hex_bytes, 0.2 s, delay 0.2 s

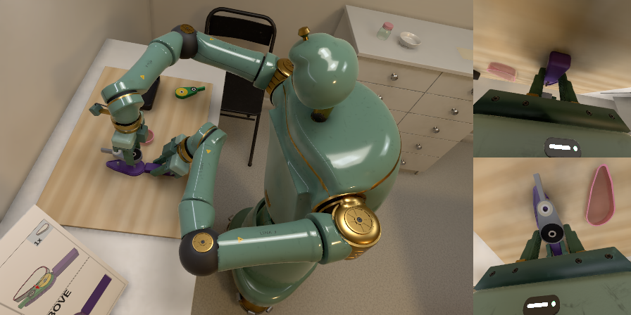R -174 722 520, 1 100 0, 11 0 99, 45. L -110 763 508, -67 74 3, -5 0 -100, 27. Base. Camera 791, 13 79 59, 99 -16 0

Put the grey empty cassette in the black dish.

87591A7C57FC80199FAE2800800800800800800FFF800800800
